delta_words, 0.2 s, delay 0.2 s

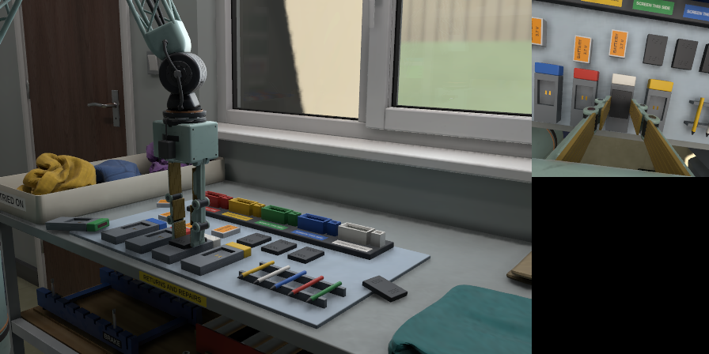R -169 384 1173, 0 100 0, 76 0 -65, 46. Base. Camera 439, 0 22 98, 100 0 0

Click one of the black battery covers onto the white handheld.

R up 5 tipaway 0 close 13
